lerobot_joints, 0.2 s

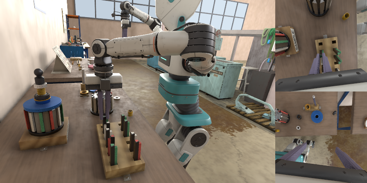R joints -8 126 36 96 -49 107 -153, 350 -368 349, 0 0 -100, 0 -100 0, 128. L joints 122 55 -123 97 -73 82 136, 473 327 111, 0 0 -100, -98 -19 0, 12. Torso joints 342. Base. Camera 446 897 419, -16 -93 -33, -99 15 6
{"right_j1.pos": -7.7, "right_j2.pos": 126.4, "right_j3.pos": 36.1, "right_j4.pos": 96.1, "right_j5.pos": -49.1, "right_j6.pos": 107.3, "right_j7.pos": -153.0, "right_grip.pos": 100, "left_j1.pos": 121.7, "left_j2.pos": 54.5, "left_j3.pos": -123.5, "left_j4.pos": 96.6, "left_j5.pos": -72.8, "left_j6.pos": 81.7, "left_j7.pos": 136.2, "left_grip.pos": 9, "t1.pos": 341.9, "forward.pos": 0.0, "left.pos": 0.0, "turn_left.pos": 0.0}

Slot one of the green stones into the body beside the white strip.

{"right_j1.pos": -7.7, "right_j2.pos": 126.4, "right_j3.pos": 36.1, "right_j4.pos": 96.1, "right_j5.pos": -49.1, "right_j6.pos": 107.3, "right_j7.pos": -153.0, "right_grip.pos": 100, "left_j1.pos": 123.4, "left_j2.pos": 54.3, "left_j3.pos": -122.3, "left_j4.pos": 95.6, "left_j5.pos": -71.5, "left_j6.pos": 84.3, "left_j7.pos": 135.7, "left_grip.pos": 5, "t1.pos": 342.0, "forward.pos": -0.1, "left.pos": 0.0, "turn_left.pos": 0.0}
